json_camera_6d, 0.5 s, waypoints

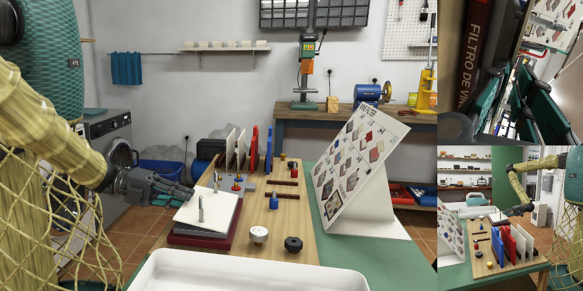R -84 131 775, 96 23 -14, 18 -94 -30, 14. Base. Camera 1266, 0 -96 -27
{"arm": {"position": [-0.084, 0.131, 0.775], "rotation": [0.198, -0.265, 0.944, 0.176, -0.938, -0.300], "gripper": 0.014}, "base": [0.000, 0.000, 0.000]}

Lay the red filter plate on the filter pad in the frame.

{"arm": {"position": [-0.079, 0.073, 0.825], "rotation": [0.198, -0.273, 0.941, 0.347, -0.878, -0.328], "gripper": 0.019}, "base": [0.000, 0.000, 0.000]}
